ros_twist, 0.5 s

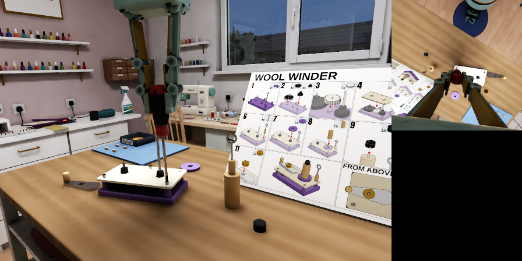R 602 12 221, 0 0 -100, -21 98 0, 31. Base. Camera 208 -296 270, 84 49 -22, 50 -87 -4

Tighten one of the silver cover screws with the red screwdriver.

twist: {linear: {x: 0.003, y: -0.003, z: 0.000}, angular: {x: -0.01, y: 0.01, z: 1.41}}
gripper: {position: 0.000}
cmd_vel: {linear: {x: 0.000, y: 0.000}, angular: {z: 0.000}}
